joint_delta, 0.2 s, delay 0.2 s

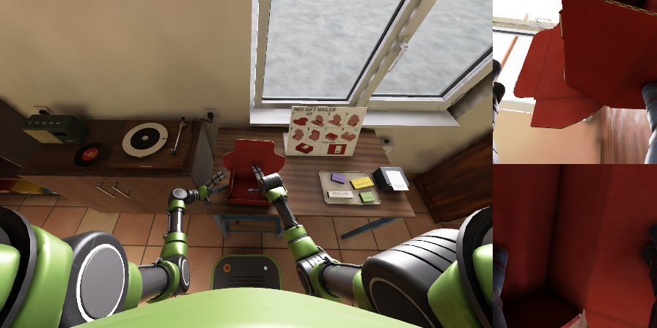R joints -19 -2 90 0 -79 0, 543 -60 74, 72 25 -65, 61 21 76, 126, tips 0 -74 146, 12 73 146, -12 72 147. L joints 16 -3 74 58 -69 -98, 509 112 122, 49 -87 8, 4 -7 -100, 126, tips 0 74 146, 12 -74 147, -12 -73 146. Torso joints 714. Base. Head 0 58. Camera 98 1 946, 53 0 -85, 0 -100 0

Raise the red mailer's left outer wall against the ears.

R501499486501515496500t500481489i500500500m500504498 L489513467496517490477t500486500i500516500m500516500 B500500500
